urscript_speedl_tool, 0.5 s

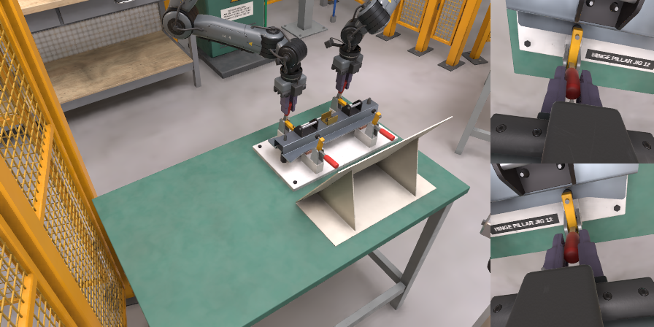R 125 821 1124, -2 100 3, -85 0 -53, 19. L 329 821 1250, -2 100 4, -85 0 -52, 19. Base. Camera 986, -2 69 72, 100 2 0

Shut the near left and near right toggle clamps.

speedl(in_tool([-0.011, 0.001, 0.002, 0.00, 0.00, -0.01]), a=5) # right
rq_move(158) # right
speedl(in_tool([-0.010, 0.000, 0.003, 0.01, 0.01, -0.01]), a=5) # left
rq_move(158) # left
set_base([0.001, 0.000, 0.001])
